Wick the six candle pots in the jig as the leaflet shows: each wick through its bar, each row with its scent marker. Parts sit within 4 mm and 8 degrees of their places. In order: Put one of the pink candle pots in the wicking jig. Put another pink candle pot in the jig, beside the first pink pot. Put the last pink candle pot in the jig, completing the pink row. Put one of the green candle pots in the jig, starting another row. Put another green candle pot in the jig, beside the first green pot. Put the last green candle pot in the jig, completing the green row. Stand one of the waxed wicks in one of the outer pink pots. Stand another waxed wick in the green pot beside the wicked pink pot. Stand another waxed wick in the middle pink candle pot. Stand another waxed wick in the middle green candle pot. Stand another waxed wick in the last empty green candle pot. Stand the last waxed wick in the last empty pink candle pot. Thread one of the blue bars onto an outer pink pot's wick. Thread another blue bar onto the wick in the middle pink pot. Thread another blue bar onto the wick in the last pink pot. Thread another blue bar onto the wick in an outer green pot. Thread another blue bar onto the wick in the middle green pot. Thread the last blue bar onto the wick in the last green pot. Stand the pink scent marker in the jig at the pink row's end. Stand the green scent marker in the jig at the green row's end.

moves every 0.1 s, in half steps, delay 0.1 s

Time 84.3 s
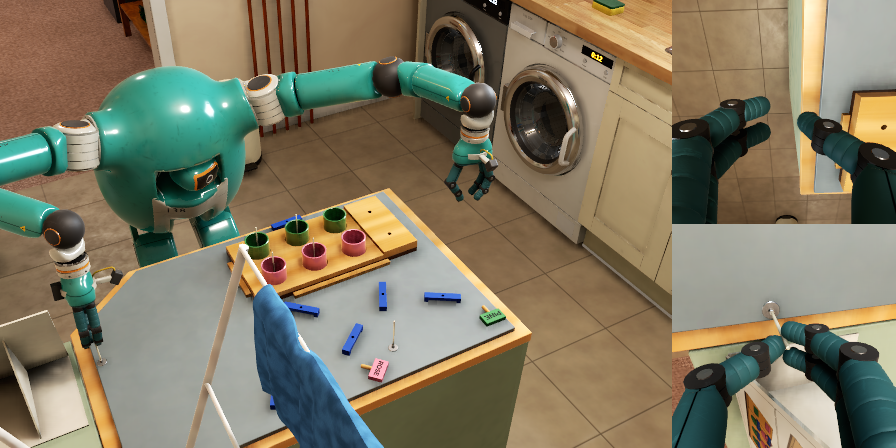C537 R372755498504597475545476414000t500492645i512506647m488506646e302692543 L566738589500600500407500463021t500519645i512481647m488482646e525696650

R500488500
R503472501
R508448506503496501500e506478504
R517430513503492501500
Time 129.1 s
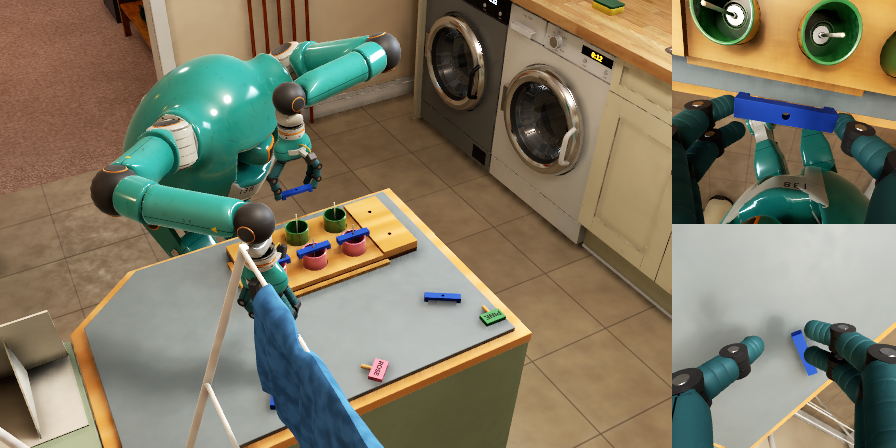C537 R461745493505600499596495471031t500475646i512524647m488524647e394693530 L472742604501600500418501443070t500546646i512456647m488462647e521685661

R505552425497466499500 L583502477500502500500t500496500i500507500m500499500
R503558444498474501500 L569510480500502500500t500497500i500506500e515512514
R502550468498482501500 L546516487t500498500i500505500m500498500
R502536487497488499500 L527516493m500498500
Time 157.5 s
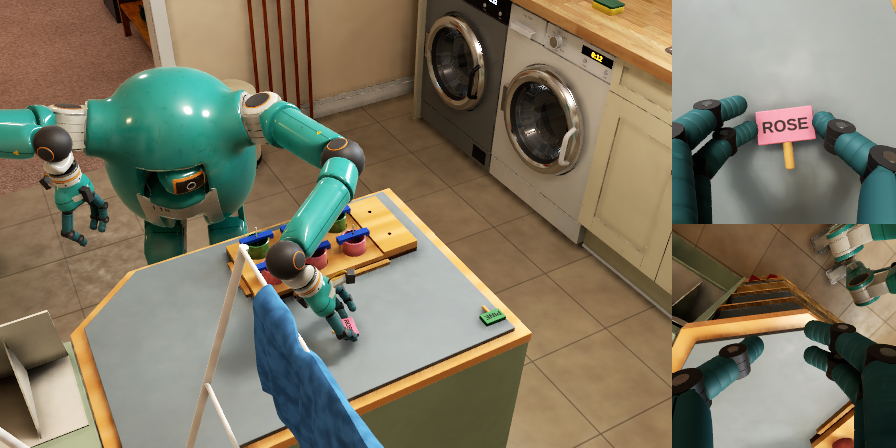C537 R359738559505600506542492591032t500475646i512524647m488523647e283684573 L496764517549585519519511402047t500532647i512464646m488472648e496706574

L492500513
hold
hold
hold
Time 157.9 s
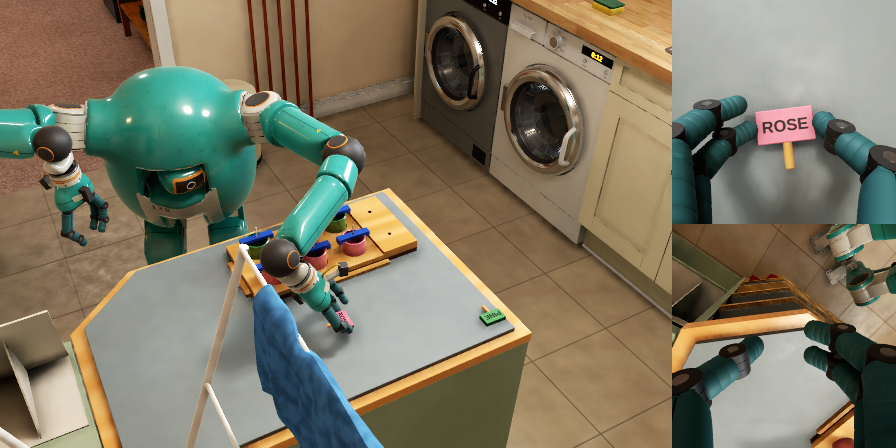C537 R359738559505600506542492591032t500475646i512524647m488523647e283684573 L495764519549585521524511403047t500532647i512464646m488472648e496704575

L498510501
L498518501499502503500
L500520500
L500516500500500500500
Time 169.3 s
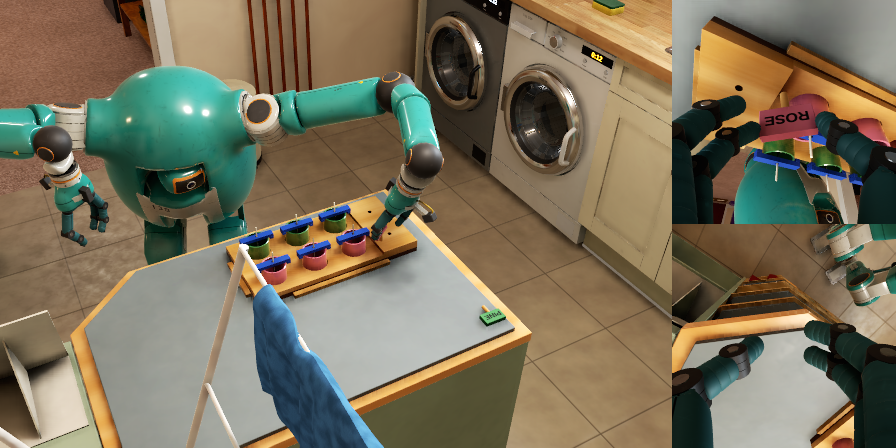C537 R359738559505600506541492591032t500475646i512524647m488523647e283683573 L520749575474592530427501432048t500534647i512463646m488474647e527696632

L517508539496556508500
L513510534498548507500
L508510525500534506500e502502512
L507510515499522504500
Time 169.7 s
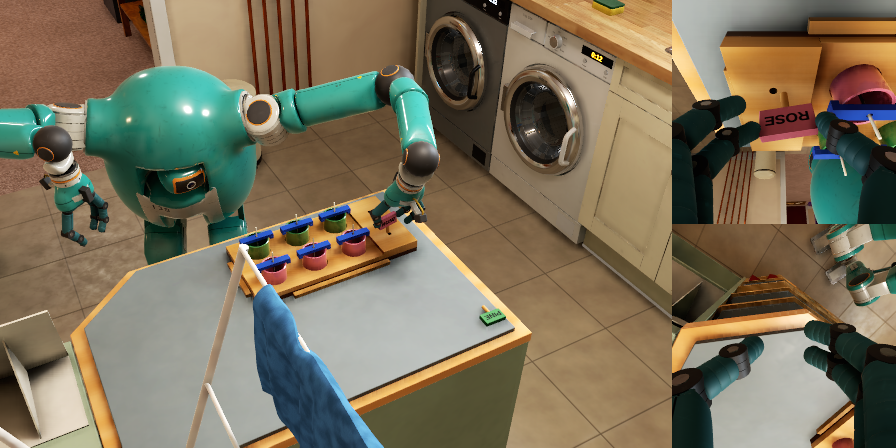C537 R359738559505600506541492591032t500475646i512524647m488523647e283684573 L523751583482591538406496465048t500534647i512463646m488474647e526695636

hold
hold
hold
L503504503497496505500
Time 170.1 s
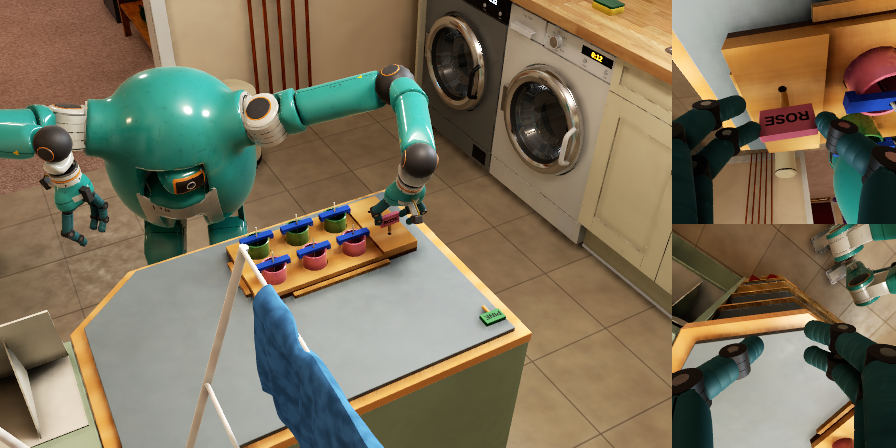C537 R359738559505600506542492591032t500475646i512524647m488523647e283684573 L524752584483591538404494471048t500534647i512463646m488474647e526695636

L504508507495492510500
L504510505496494508500
L503510501
L499512498
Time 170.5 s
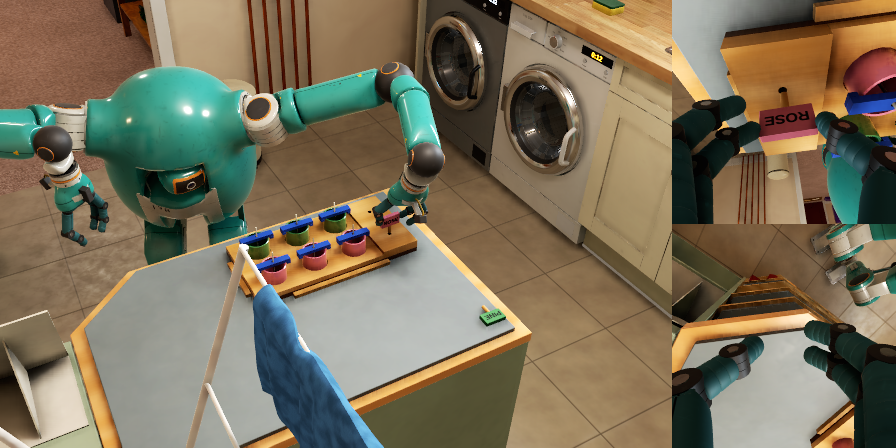C537 R359738559505600506541492591032t500475646i512524647m488523647e283684573 L525753585477591536406489468048t500534647i512463646m488474647e526694638

L500514500
L500516500
L500518500
L500518500
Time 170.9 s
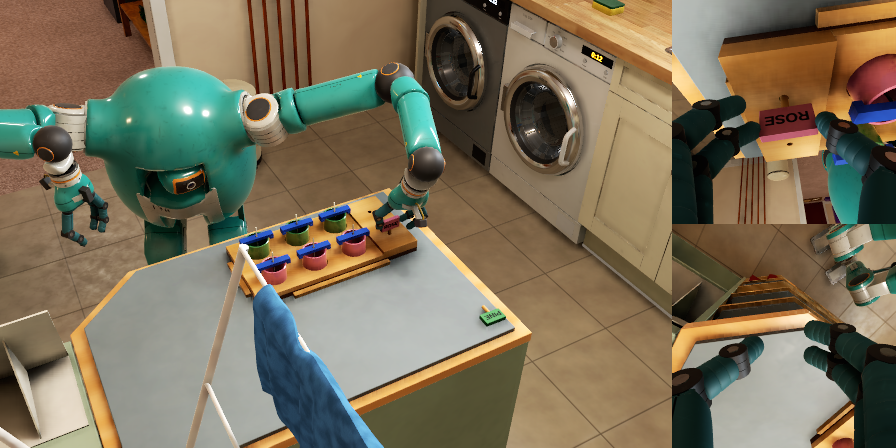C537 R359738559505600506542492591032t500475646i512524647m488523647e283684573 L525757585477591536406489468048t500534647i512463646m488474647e526695637

L500514500
L500508500
hold
hold
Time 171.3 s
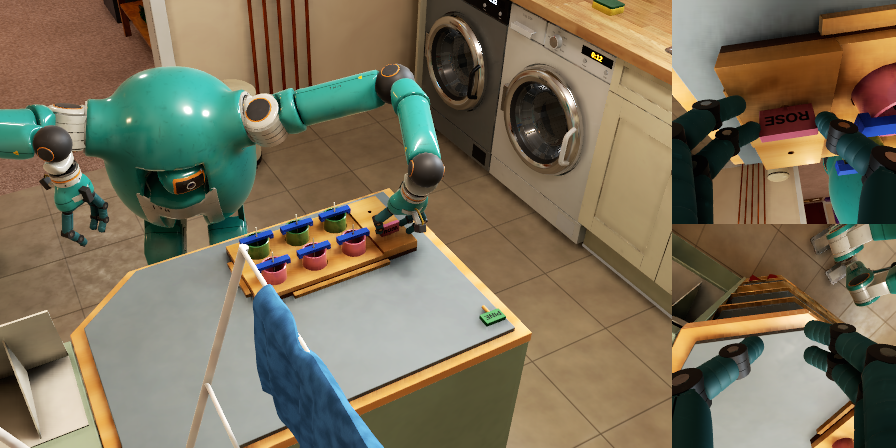C537 R359738559505600506541492591032t500475646i512524647m488523647e283684573 L525759585477591536406489468048t500534647i512463646m488474647e526695637

Lt500496499m500504499
L500500500t500499500m500501500
L500496500t500501500i500499500m500499500
L500488500t500503500i500497500m500498500
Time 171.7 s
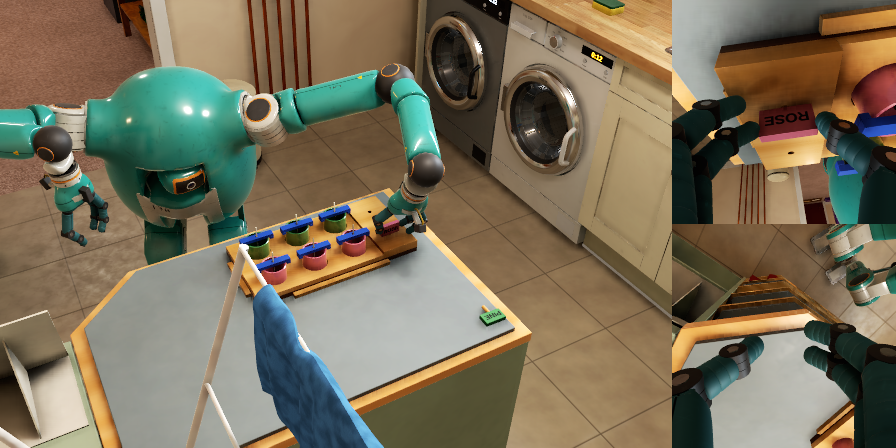C537 R359738559505600506541492591032t500475646i512524647m488523647e283684573 L525759585477591536406489468050t500534647i512463646m488473648e526695637

L500468500t500504500i500496500m500497500
L500450500t500505500i500495500m500496500
L500434500t500504499m500490499
L498430501t500502499i500499500m500492499
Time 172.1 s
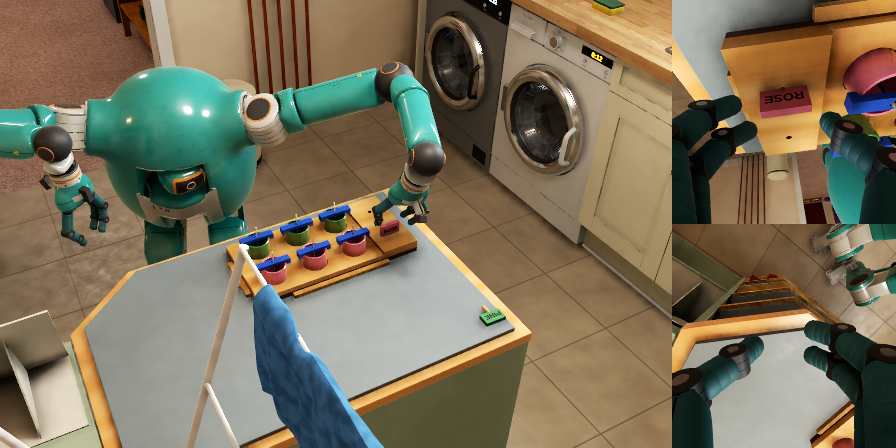C537 R359738559505600506541492591032t500475646i512524647m488523647e283684573 L525749585477591535406489468059t500539647i512458646m488469648e526694638

L500444500t500500498i500503500
L500464500t500499499i500505500
L500482500t500499499
Lt500499500
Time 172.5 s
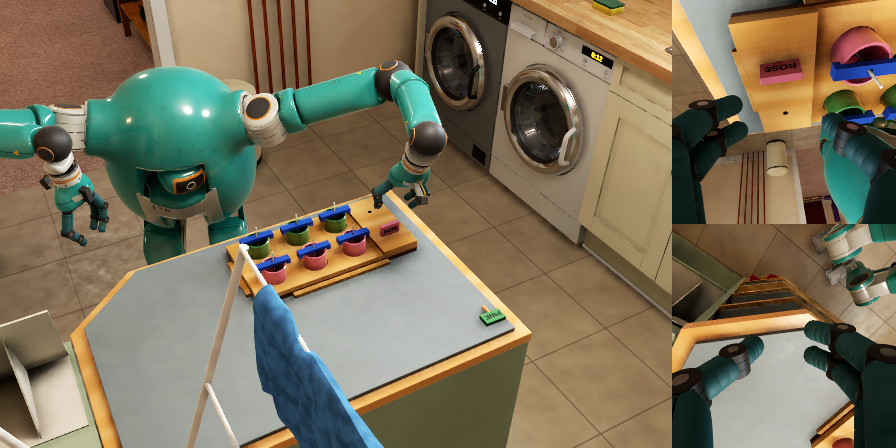C537 R359738559505600506541492591032t500475646i512524647m488523647e283684573 L525740585477591535406489468060t500539646i512461646m488463647e526693638

hold
hold
B499502500
B497508501
B494515502
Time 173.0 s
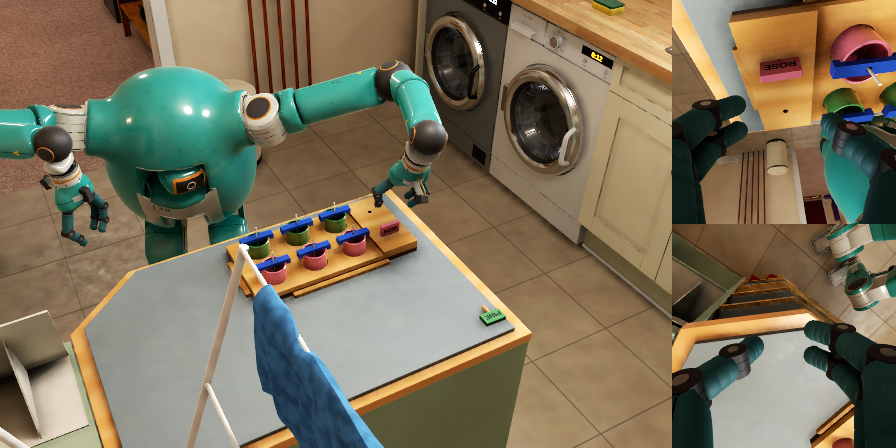C537 R359739560505600506541492591032t500475646i512524647m488523647e284684574 L525740586477591536406489468059t500538646i512462646m488463647e527693639

B491523503
B489528504
B488531504
B488532504
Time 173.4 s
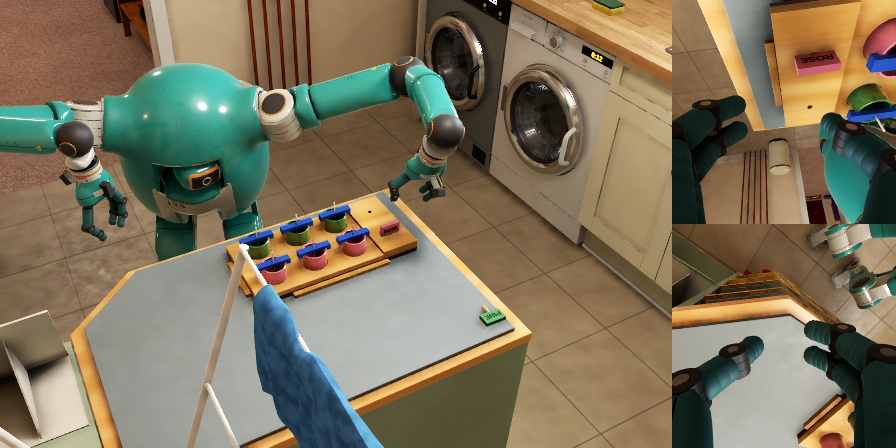C537 R372738565505600506540492591032t500475646i512524647m488523647e296684578 L537740593477591535406489467059t500538646i512462646m488463647e538693646

B489530504
B491525504
B493518502
B496510501
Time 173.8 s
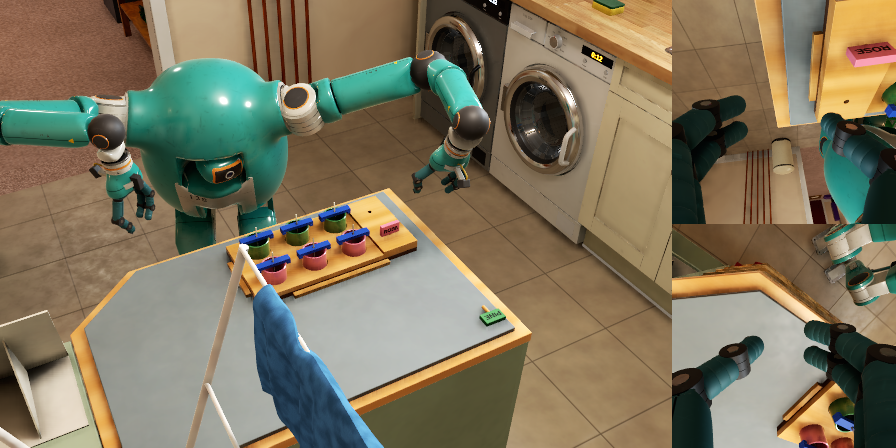C537 R384738570505600506540493592032t500475646i512524647m488523647e307684582 L549740600476591535407488466059t500538646i512462646m488463647e549693652

hold
hold
hold
hold
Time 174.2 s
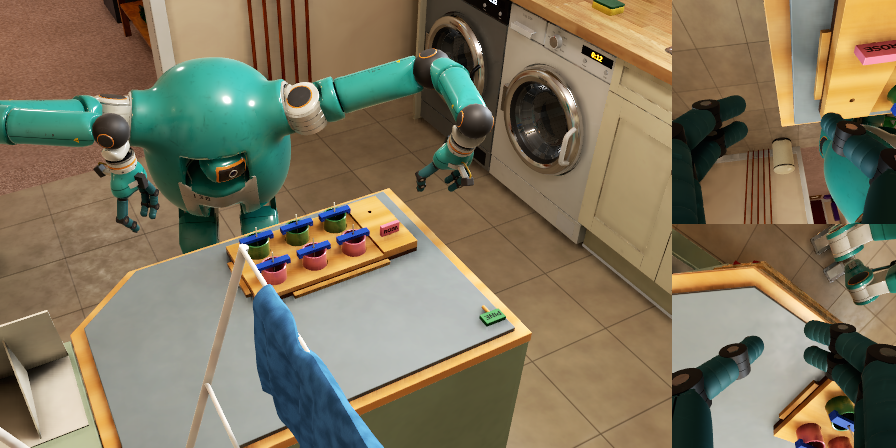C537 R384739570505600506539492592032t500475646i512524647m488523647e308684582 L549740600476591535407489466059t500538646i512462646m488463647e550693653

hold
hold
hold
L505500482497500499500
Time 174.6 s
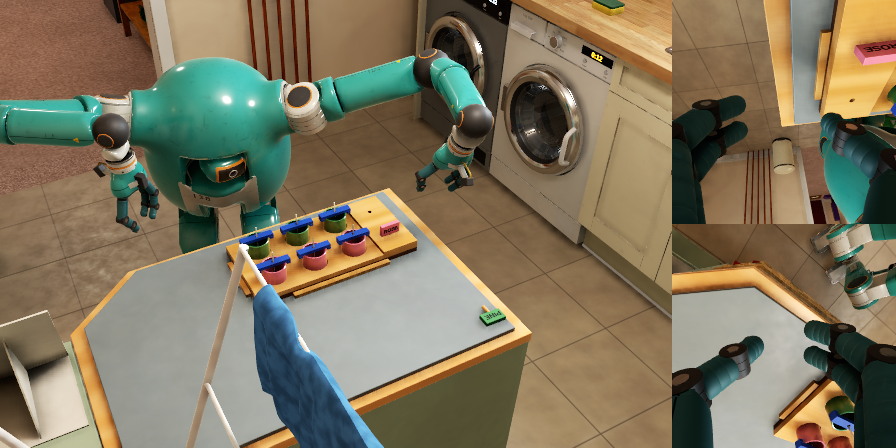C537 R384738570505600506539492592032t500475646i512524647m488523647e308684582 L549740600476591535407489466059t500538646i512462646m488463647e550693653

L512500460494500496500
L520500437489500493500
L526500418484502490500
L531500406479502488500
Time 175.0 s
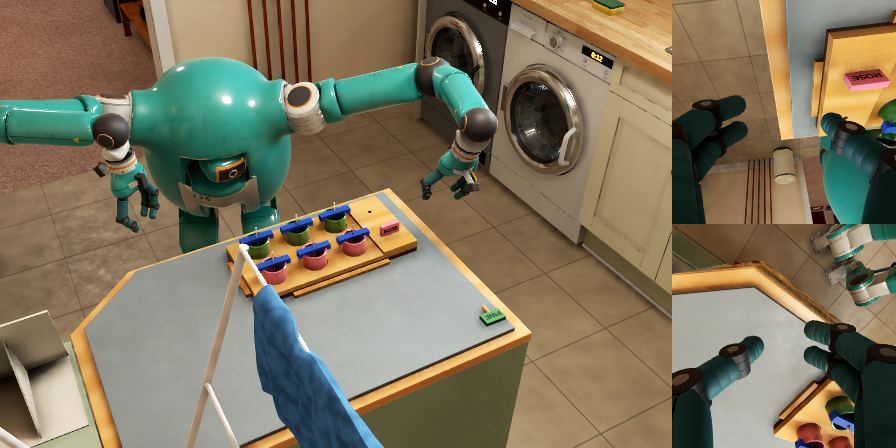C537 R384738570505600506539492592032t500475646i512524647m488523647e308684582 L554740587481594528406490467059t500538646i512462646m488463647e550697643

L531500400477502486500
L531500395474502483500
L531502395473502481500
L531506395471502482500e485508446
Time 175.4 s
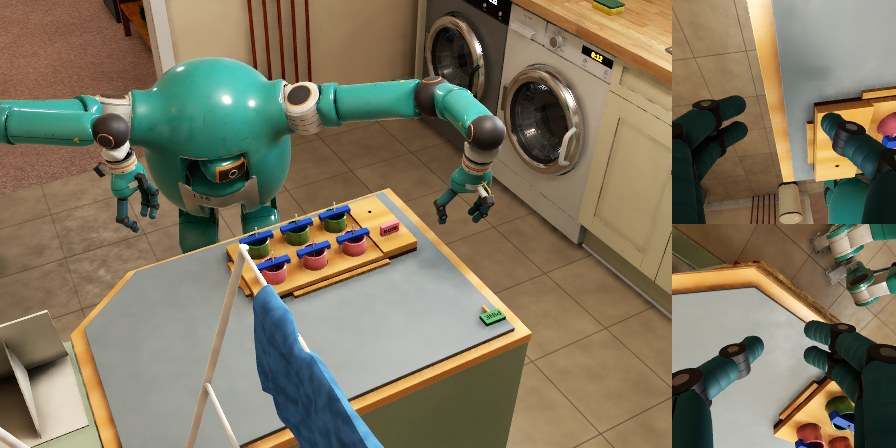C537 R384738570505600506539492592032t500475646i512524647m488523647e308684582 L560740565491599511405495470059t500538646i512463646m488463647e548702628

L533510395471502482500e482504449
L534516397470502480500
L532524397472502479500
L531534400473502481500
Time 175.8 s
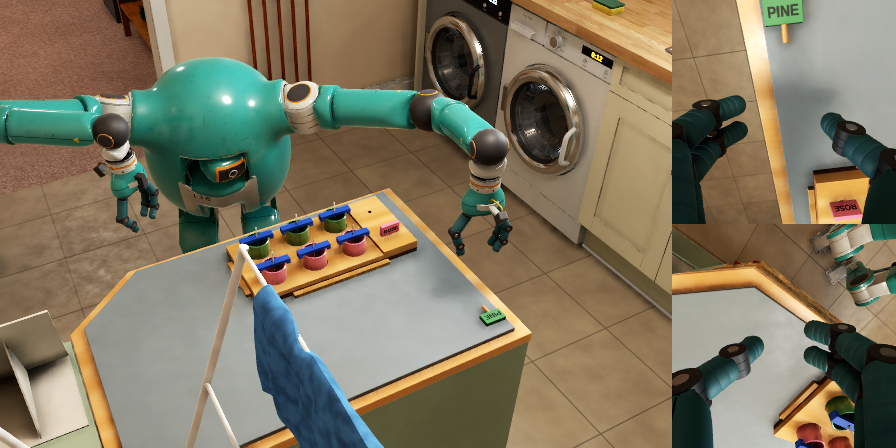C537 R384738571505600506539493592032t500475646i512524647m488523647e308684582 L567744542504599491404501472059t500538646i512463646m488463647e544704617

L529546407476500485500
L525558427479500486500
L518562450484502488500
L510552474487502492500
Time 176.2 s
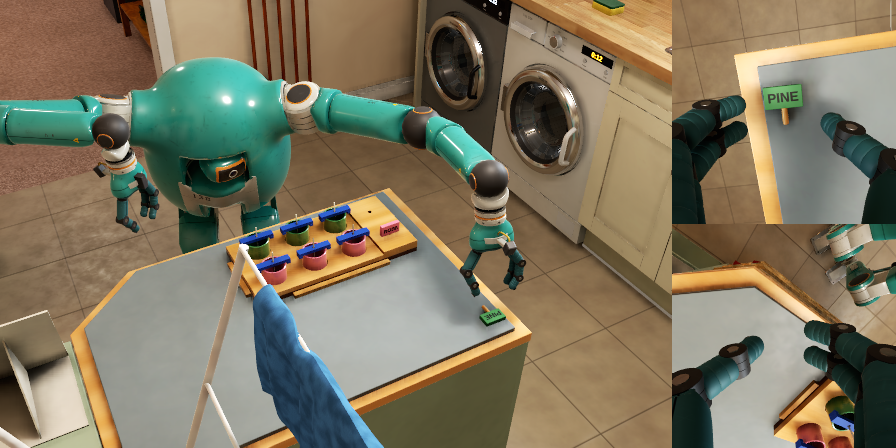C537 R384739570505600506539492592032t500475646i512524647m488523647e308684582 L572755526513596477404506473059t500538646i512463646m488463647e541710609

L505538488492500494500
L503518497
hold
L500500500
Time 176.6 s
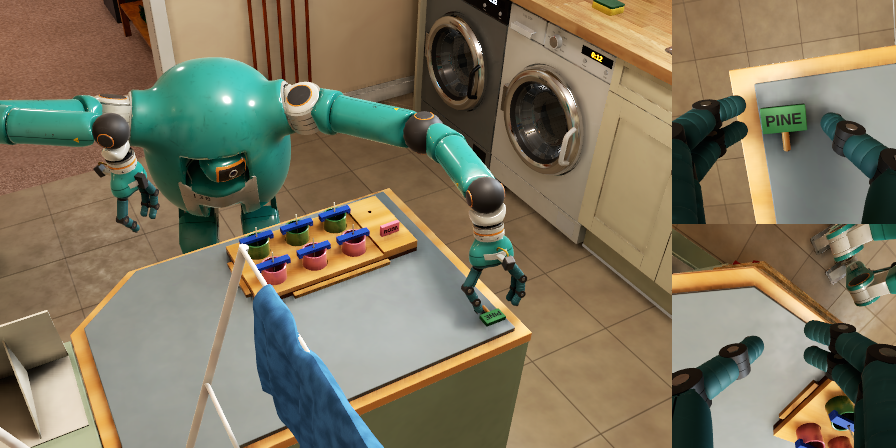C537 R384738570505600506539492592032t500475646i512524647m488523647e308684582 L573760524515595473404507472059t500538646i512463646m488463647e542712611

hold
L500502500
L501512504
L504522505500502500500
L504528505
L501532502
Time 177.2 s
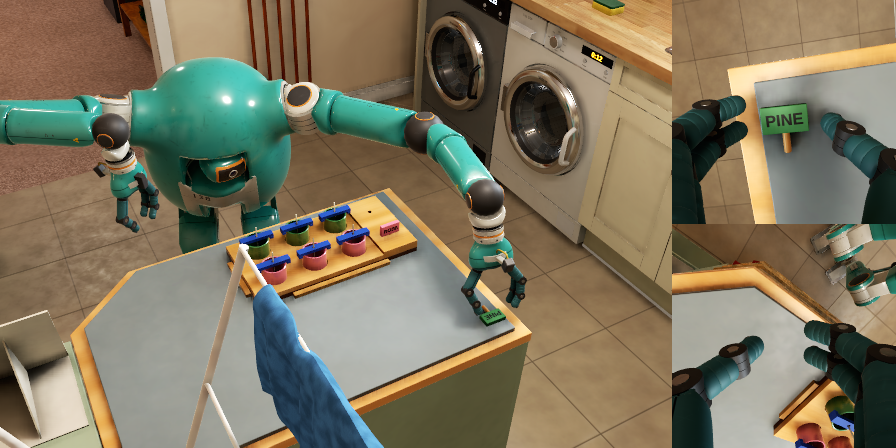C537 R384738570505600506539492592032t500475646i512524647m488523647e308684582 L573763525515595473404508473059t500538646i512463646m488463647e542713612

L500530500
L500524500
L500516500
L500512500
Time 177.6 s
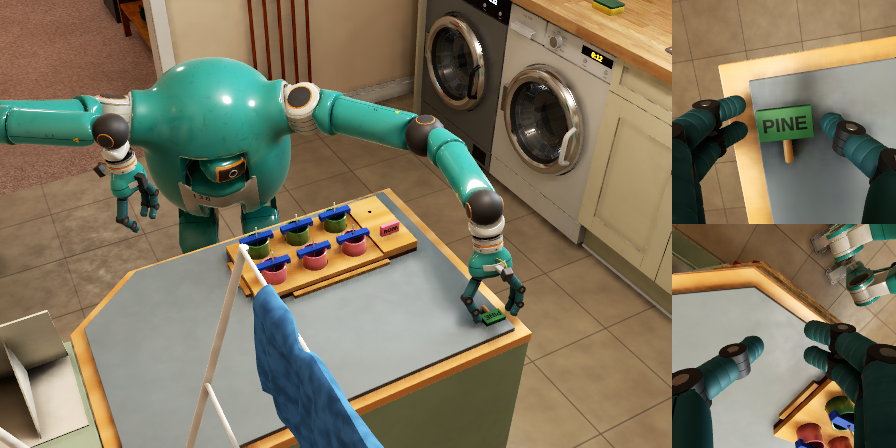C537 R384738570505600506539492592032t500475646i512524647m488523647e308684582 L573769525515595473404507473059t500538646i512463646m488463647e543715612

L500506500
L500506500500500500500
hold
hold
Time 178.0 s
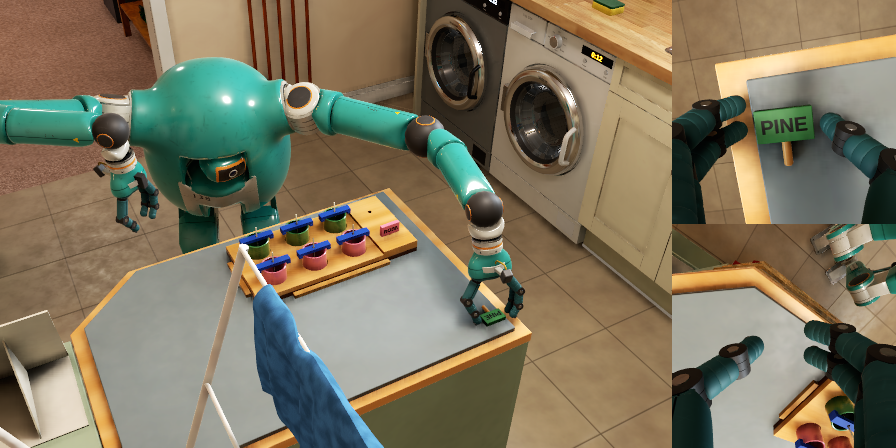C537 R384738571505600506539492592032t500475646i512524647m488523647e308684582 L573770525514595472404507473058t500538645i512463646m488463647e543715612

Lt500498500m500506500
Lt500493500
hold
Lm500506500
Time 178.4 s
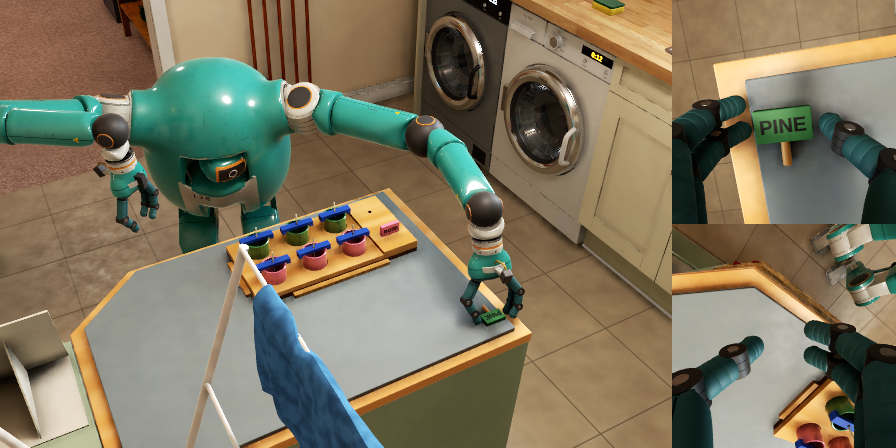C537 R384738571505600506539492592032t500475646i512524647m488523647e308684582 L573770525514595472404506473053t500535646i512463646m488467647e543715612

Lt500495500m500505500
Lm500505500
Lm500505500
Lm500506500
Lm500505500
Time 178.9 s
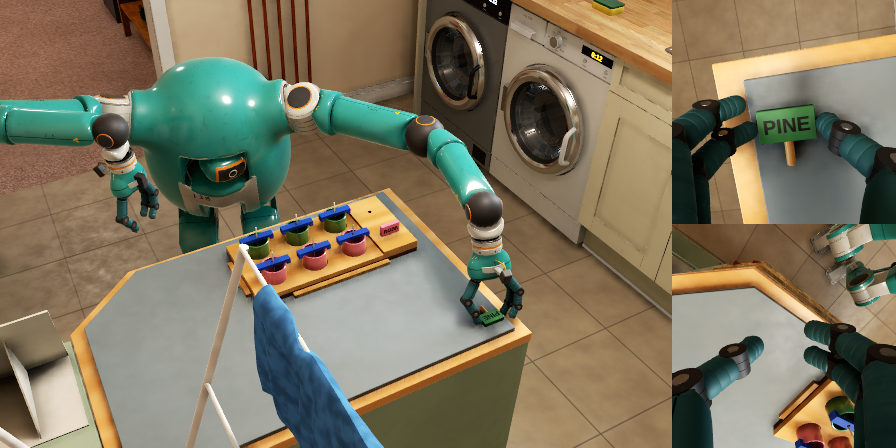C537 R384738571505600506539492592032t500475646i512524647m488523647e308684582 L573769525514595472404507473050t500534646i512463646m488472647e543715612

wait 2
L499494503
L490484507502496499500
L463478516500486500500
L438480528503476501500
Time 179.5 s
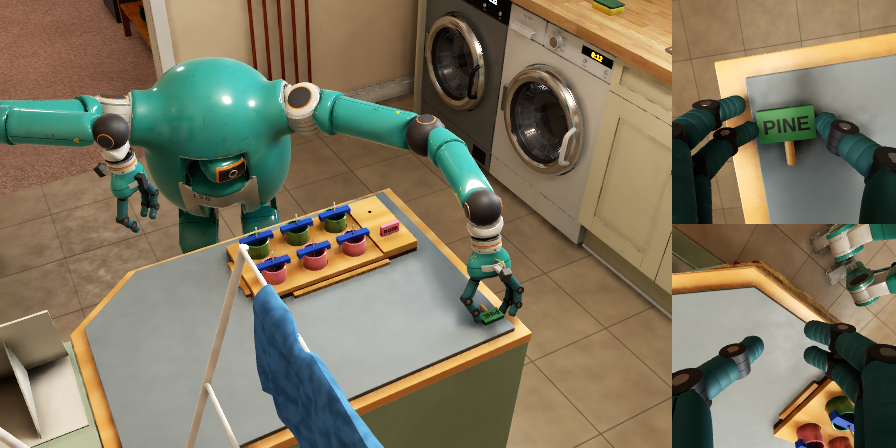C537 R384739570505600506539492592032t500475646i512524647m488523647e308684582 L571767526515595473405507471049t500533646i512463646m488472648e544713615

L423488535503468503500
L419492537503464503500
L421496536503462503500
L423496533503462501500
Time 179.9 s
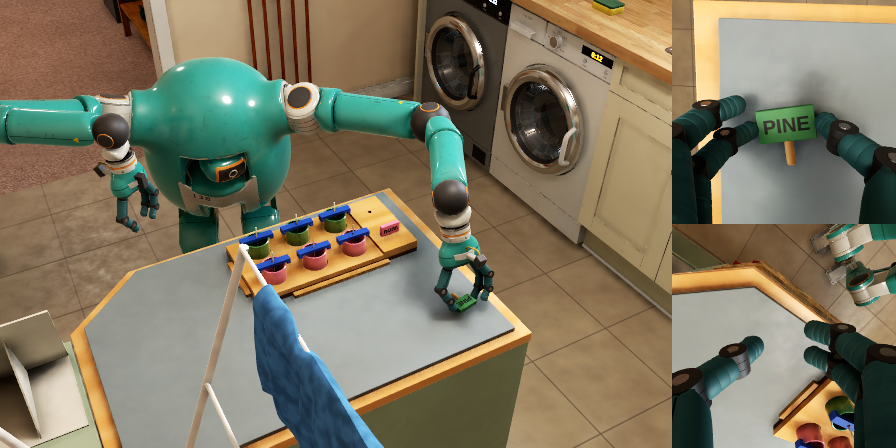C537 R384738570505600506539492592032t500475646i512524647m488523647e308684582 L555765533520596479414507449049t500533646i512463646m488472648e547710621

L424498533501462502500
L424500533501460502500
L423500533502460499500
L421500534502462499500
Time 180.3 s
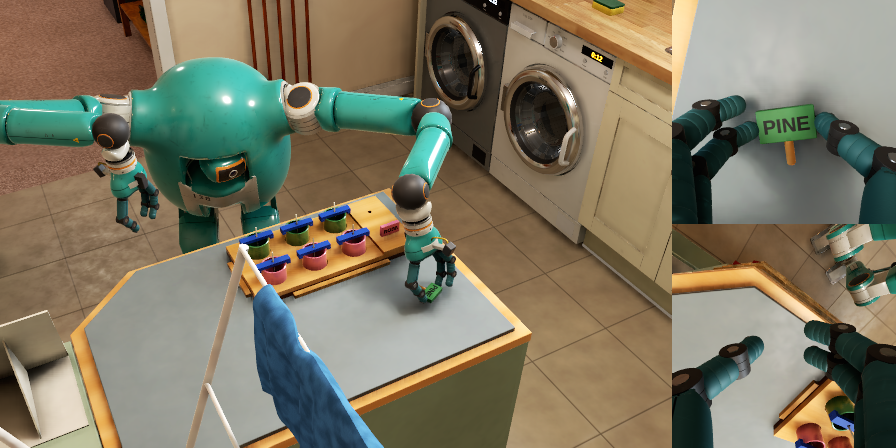C537 R384738571505600506539492592032t500475646i512524647m488523647e308684582 L539764541525596485432507427049t500533646i512463646m488472648e546709620

L423500535500466500500e493498485
L430500531499472498500e490498482
L447500524499480498500e493500485
L465502515500488500500
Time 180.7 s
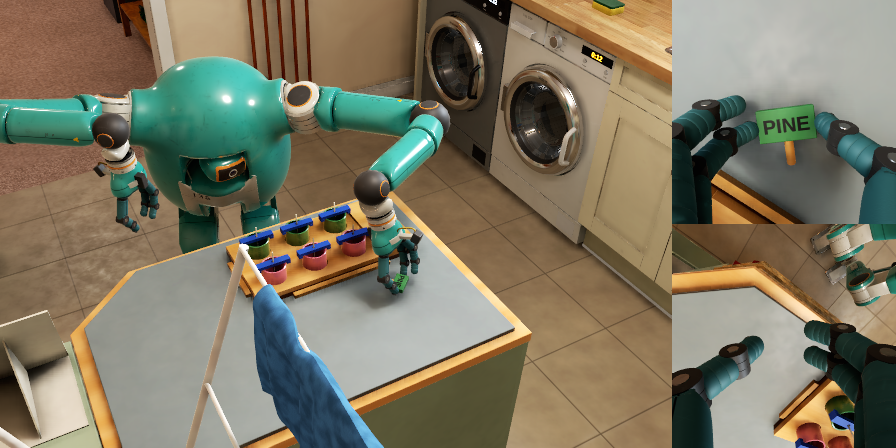C537 R384739571505600506539492592032t500475646i512524647m488523647e308684582 L523764548530595491451507413049t500533646i512463646m488472648e545709617

L483498507
L496500501503498501500
L500502500
hold
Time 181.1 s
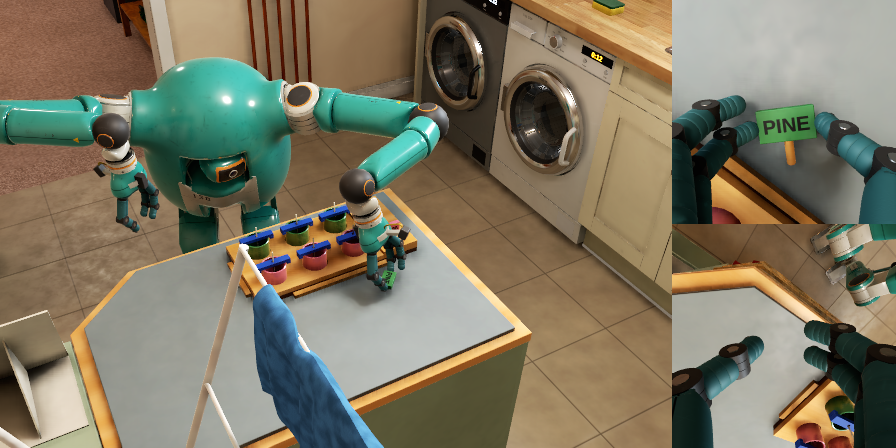C537 R384738571505600506539492592032t500475646i512524647m488523647e308684582 L520764550530595492455507411049t500533646i512463646m488472648e544710616

hold
hold
L501508502500502500500
L501518502497502499500
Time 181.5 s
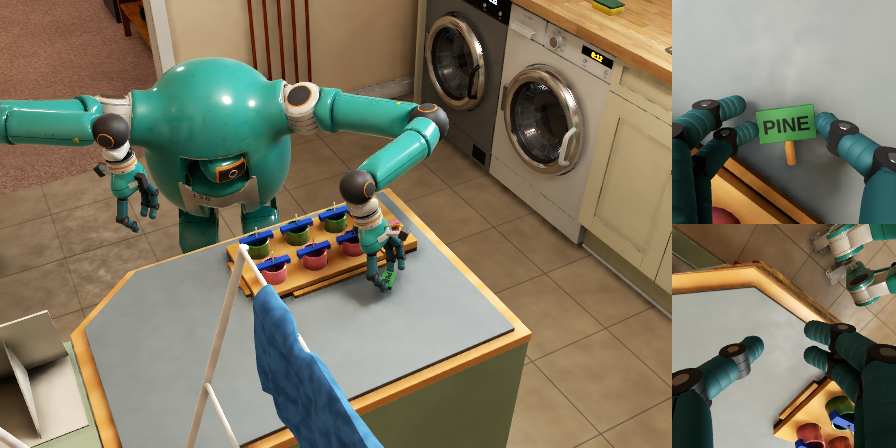C537 R384738570505600506539492592032t500475646i512524647m488523647e308684582 L520765550530595492454507412049t500533646i512463646m488472648e544710616

L501520502497502499500
L500516500
L500512500
L500510500
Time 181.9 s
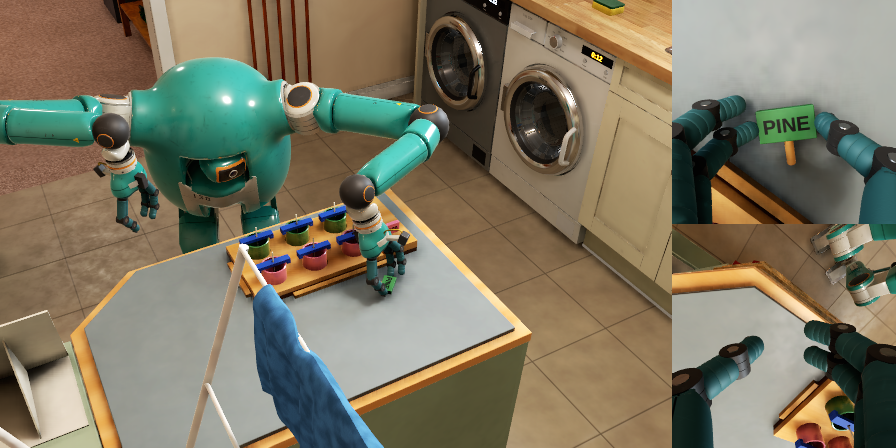C537 R384738570505600506539492592032t500475646i512524647m488523647e308684582 L520769550530595491453507412049t500533646i512463646m488472648e545711617

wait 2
Lm500503500
L500500500t500499500m500501500
L500496500t500501500i500499500m500499500
L500490500t500502500i500497500m500498500
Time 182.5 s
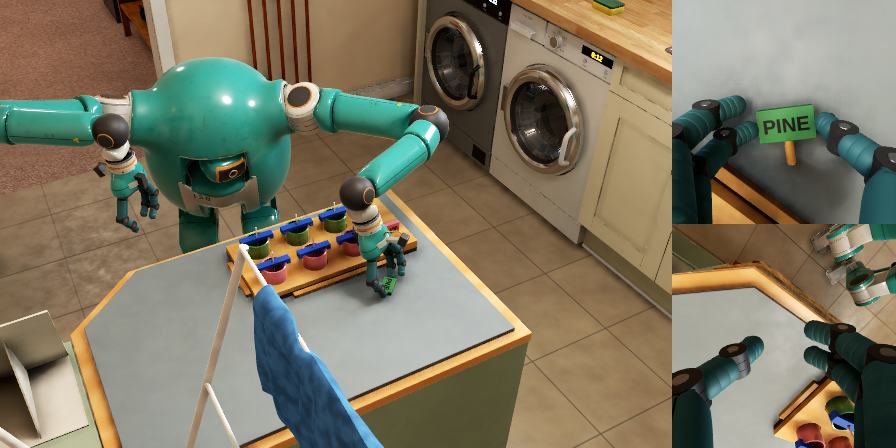C537 R384738570505600506539492592032t500475646i512524647m488523647e308684582 L520769550530595491453507412049t500534646i512462646m488472648e545711617

L500470500t500504500i500496500m500496500
L500454500501498502500t500505500i500495500m500496500
L502460499498484507500t500504500i500499500m500491499
L502478499494466514500t500502500i500502500m500493499
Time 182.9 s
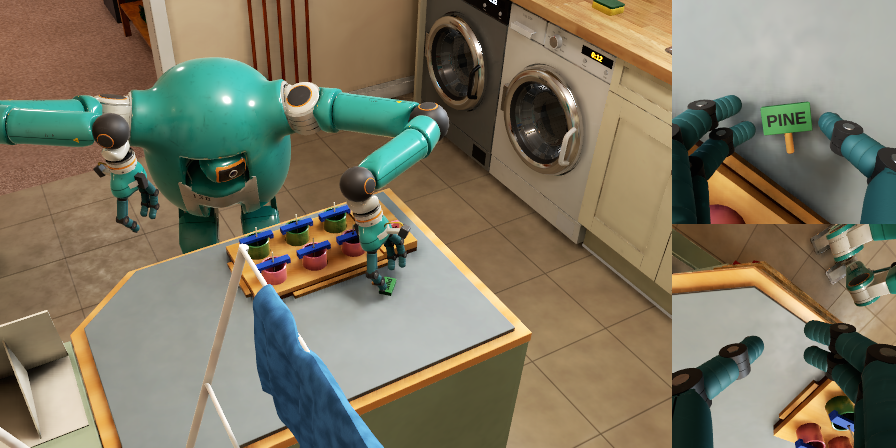C537 R384738571505600506539492592032t500475646i512524647m488523647e308684582 L520761550529595492457505410058t500538646i512458646m488467648e545709617

L502492499493452519500i500505500m500495499
L502498499492444521500i500504500
L504498499495440523500
L504498499497440524500
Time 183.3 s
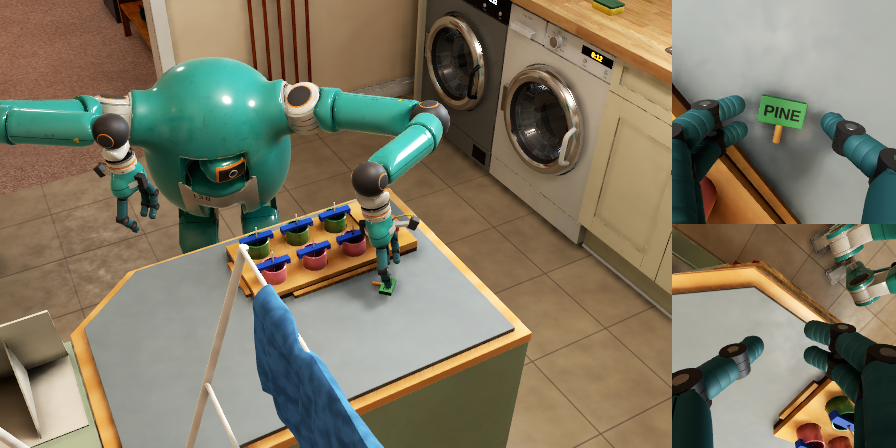C537 R384738570505600506539492592032t500475646i512524647m488523647e308684582 L521760550516599496496497400059t500539646i512462646m488462647e545709618

L502500499499440523500m500501500e503494510
L502500499500438521500
L504500499504438520500
L504500499506440519500
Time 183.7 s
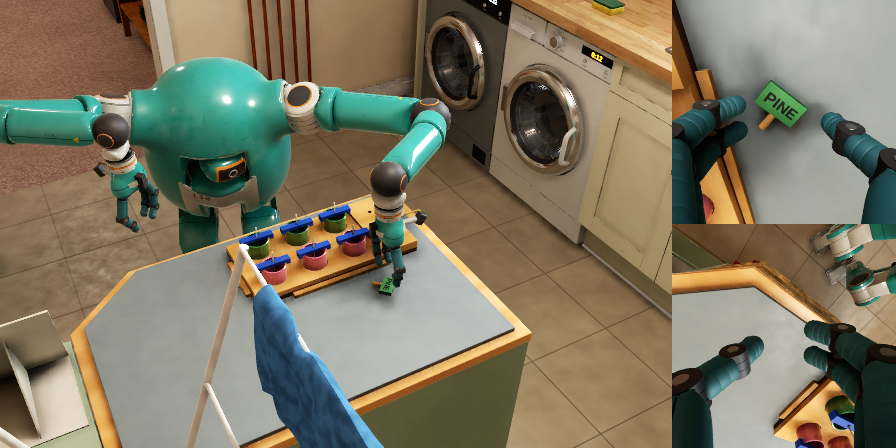C537 R384738570505600506539492592032t500475646i512524647m488523647e308684582 L521760550501600501541500409059t500539646i512463646m488463647e546708619

L504500499508440518500
L502500499508440518500
L502500499512440519500
L504500499514440518500
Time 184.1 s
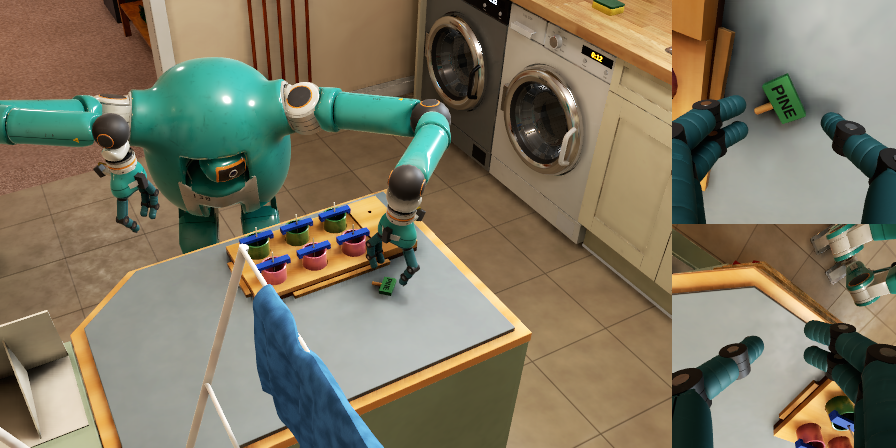C537 R384738571505600506539492592032t500475646i512524647m488523647e308684582 L521760550486599505576514437059t500539646i512463646m488463647e546709620

L504500499518440517500
L502500499520442517500
L502502499522442516500
L504502499523442514500
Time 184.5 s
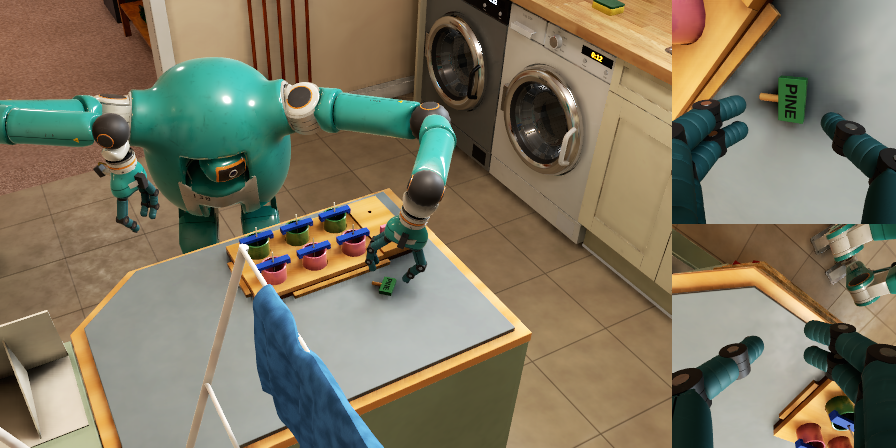C537 R384738570505600506539492592032t500475646i512524647m488523647e308684582 L521760550471595509593530478059t500539646i512463646m488463647e546711619

L504500499525442513500
L502500499528444514500
L502502499530446514500
L502502499533446512500
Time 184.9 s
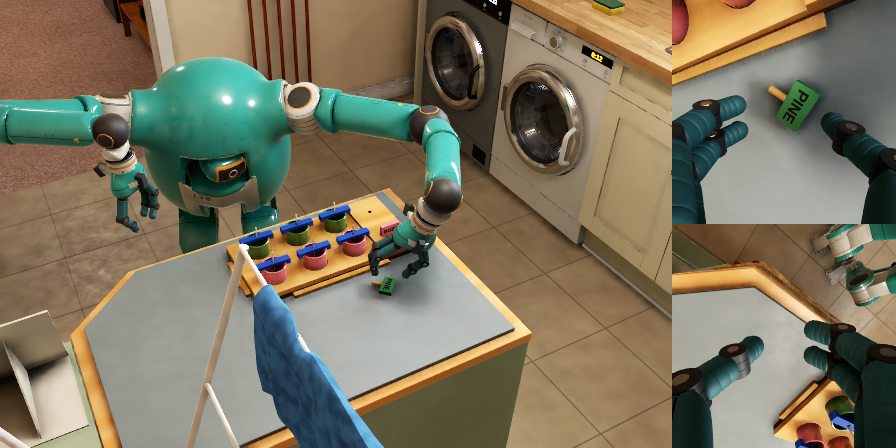C537 R384738570505600506539492592032t500475646i512524647m488523647e308684582 L521760550457589513589539525059t500539646i512463646m488463647e545712617

L504502499535446512500
L504502499535448512500
L502502499537450511500e494504487
L502502499539452511500
